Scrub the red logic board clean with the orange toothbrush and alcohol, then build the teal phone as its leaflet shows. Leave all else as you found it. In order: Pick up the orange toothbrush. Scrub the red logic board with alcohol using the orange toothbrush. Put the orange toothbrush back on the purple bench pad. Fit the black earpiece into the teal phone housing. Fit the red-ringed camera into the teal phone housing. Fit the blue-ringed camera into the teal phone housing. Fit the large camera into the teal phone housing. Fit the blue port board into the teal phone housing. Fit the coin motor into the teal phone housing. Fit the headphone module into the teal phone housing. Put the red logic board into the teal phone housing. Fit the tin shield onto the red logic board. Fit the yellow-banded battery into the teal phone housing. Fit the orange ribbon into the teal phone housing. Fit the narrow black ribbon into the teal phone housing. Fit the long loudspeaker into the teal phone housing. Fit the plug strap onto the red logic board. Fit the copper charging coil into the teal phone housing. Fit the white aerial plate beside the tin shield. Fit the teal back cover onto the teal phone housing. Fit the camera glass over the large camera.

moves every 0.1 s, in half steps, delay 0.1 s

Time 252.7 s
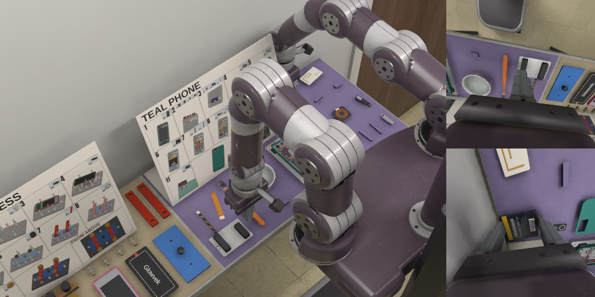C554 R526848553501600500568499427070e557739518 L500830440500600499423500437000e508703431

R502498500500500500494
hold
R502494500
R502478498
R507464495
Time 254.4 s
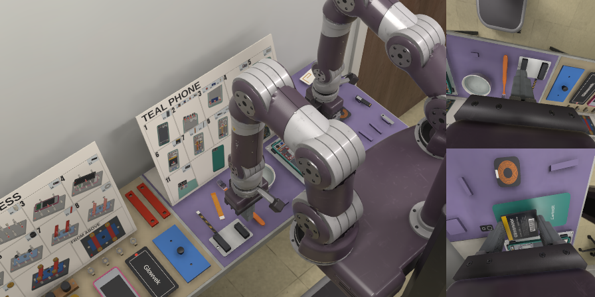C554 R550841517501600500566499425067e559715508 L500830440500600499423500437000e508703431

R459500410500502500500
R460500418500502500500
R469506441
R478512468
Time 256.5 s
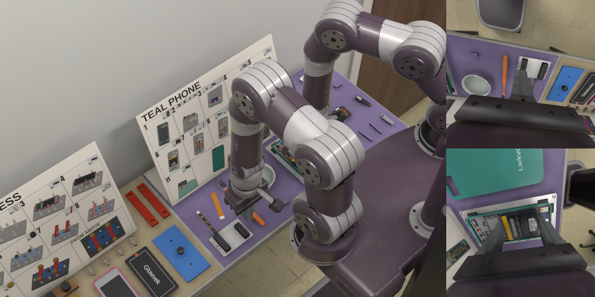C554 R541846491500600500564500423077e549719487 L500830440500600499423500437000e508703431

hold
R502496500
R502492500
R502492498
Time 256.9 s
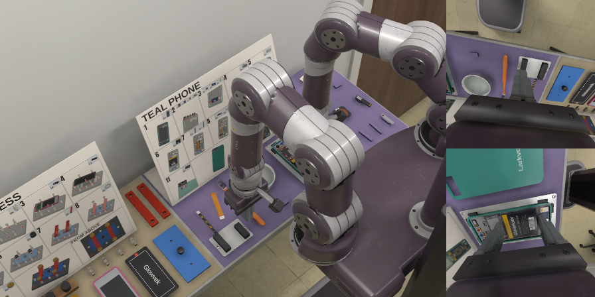C554 R541845492500600500564500423072e549718487 L500830440500600499423500437000e508703431

hold
R500498498500500502463
hold
R499500496500500500460
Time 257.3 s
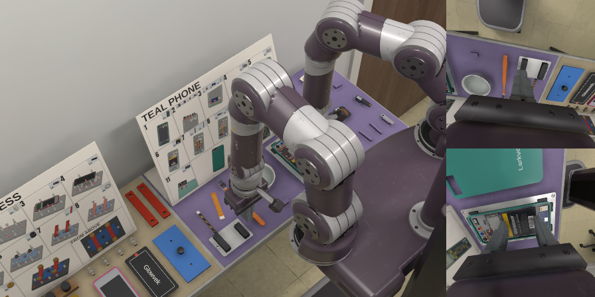C554 R540844491499600500564501423040e550718487 L500830440500600499422500437000e508703431

R497500496500500500465
R500502498
R502506500
R502508500
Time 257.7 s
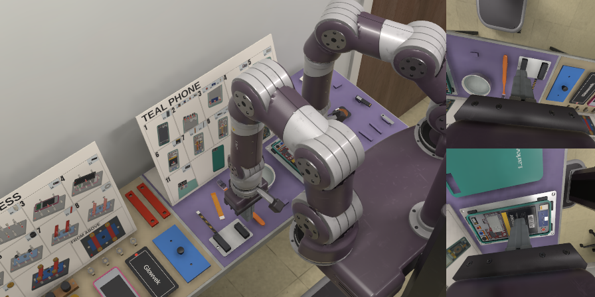C554 R540845491499600500564501423000e549718486 L500830440500600499422500437000e508703431

hold
hold
hold
R502506500
R502512500
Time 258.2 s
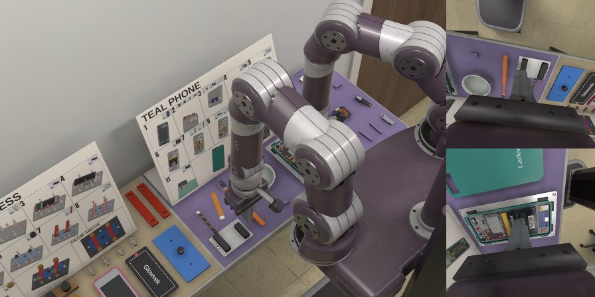C554 R540846491499600500564501423000e549719487 L500830440500600499423500437000e508703431

R502516500
R502518500
hold
hold
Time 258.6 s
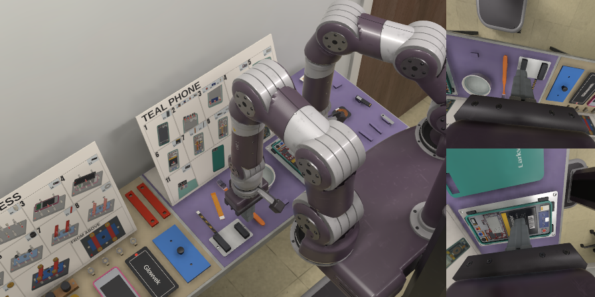C554 R540846491499600501564501423000e549719486 L500830439500600499422500437000e508703431

hold
R502498500 L495492507500490500510
R506476501498504498500 L486488515500478500529
R529456513498526500500 L474500525500456500500
R558450526500550500500 L466516535502434500522
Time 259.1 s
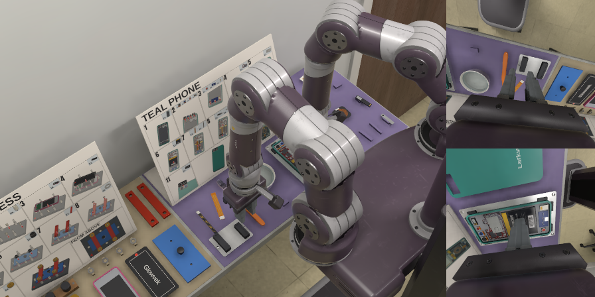C554 R540844491499600500563500422000e550717486 L498829441500600499428500431029e508703431

R580462534500570500500 L463524540502424500500
R589474540500580500500 L459526542500424502523
R595478541500584498500 L457526543500424502500
R595478541500584498500 L457526543502424502520
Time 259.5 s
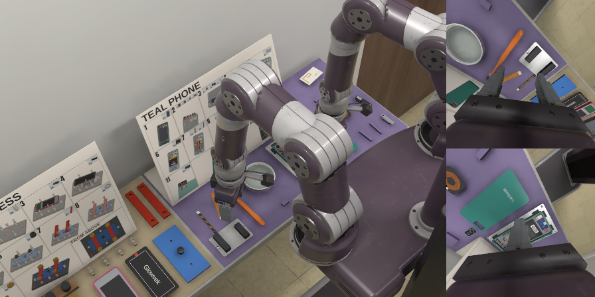C554 R555835499498600500520500402000e565709492 L490834449500600499472499404074e502709436

R595480541500584498500 L460530538502426500500
R595480541502584498500 L465534533502434502500
R593480540502584498500 L478534522502460502500
R586482537500580498500 L492530510
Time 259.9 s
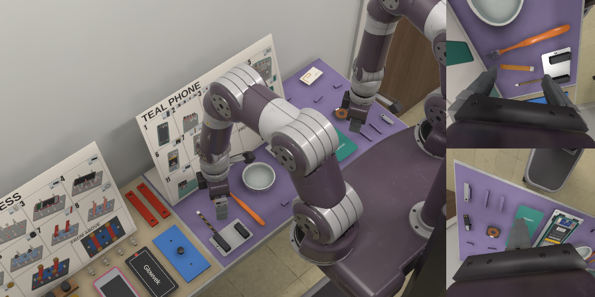C554 R575831509498600500459499409000e583704499 L481841458500600500526499404094e497717441

R566496526500558498500 L498518500
R539510515501534496500 L502506498
R517510505501516496500
R506504499
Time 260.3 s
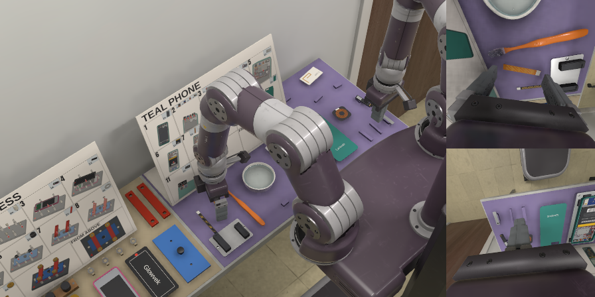C554 R589829516498600500424499435000e593703505 L480845459500600500532500405094e495721443

hold
hold
hold
hold
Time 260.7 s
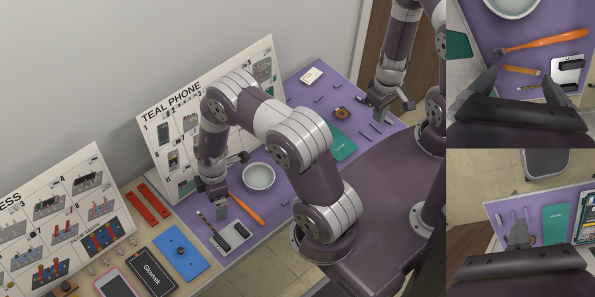C554 R589830516500600500423500436000e593703506 L480845459500600500532500405094e495721443

hold
L502498500
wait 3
L506512499
L510522498
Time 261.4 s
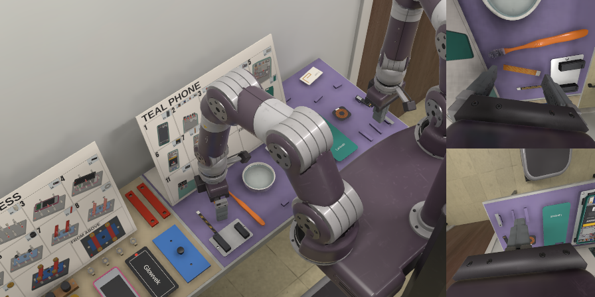C554 R589830516500600500423500436000e593703506 L480845459500600500532500405094e495721443

L507524497
L502520498
L502512498
hold
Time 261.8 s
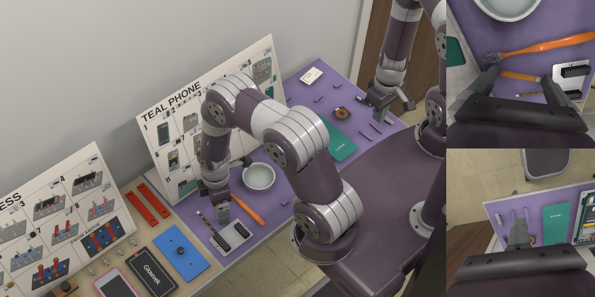C554 R589830516500600500423500436000e593703506 L481850459500600500532500405094e495725444

hold
hold
hold
L500502498500500502496
hold
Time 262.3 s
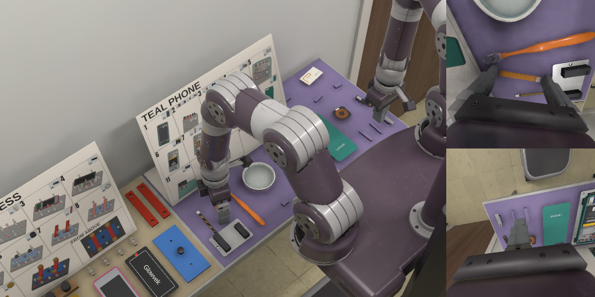C554 R589830516500600500423500436000e593703506 L481850459500600499532499405094e494725445

L502502498502500500496
hold
L502502498500500502496
hold
